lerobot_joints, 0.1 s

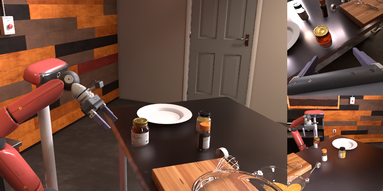R joints -57 -32 -5 96 -31 79 -153, 313 116 989, 70 14 -70, 30 -95 12, 110. Torso joints 182. Camera 849 -746 1422, -40 87 -31, 91 42 0
{"j1.pos": -57.0, "j2.pos": -32.3, "j3.pos": -5.2, "j4.pos": 96.1, "j5.pos": -31.1, "j6.pos": 79.3, "j7.pos": -153.3, "grip.pos": 100, "t1.pos": 182.2}

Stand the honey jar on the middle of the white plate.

{"j1.pos": -60.1, "j2.pos": -28.2, "j3.pos": -8.7, "j4.pos": 89.8, "j5.pos": -26.4, "j6.pos": 77.8, "j7.pos": -155.2, "grip.pos": 100, "t1.pos": 182.1}
